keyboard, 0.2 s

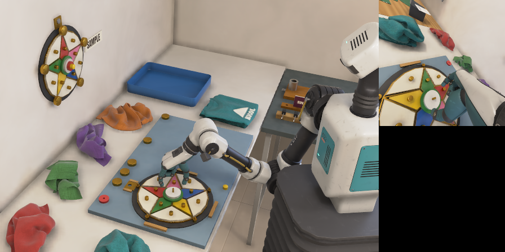R 0 1045 1213, 0 100 0, -98 0 -17, 41, tips 15 8 124, 15 85 125, 6 43 73, -10 40 65, -21 39 58. Base. Camera 1938, 3 55 83, 100 -5 0

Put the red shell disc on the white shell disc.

> r1 x1 little -1 1 2
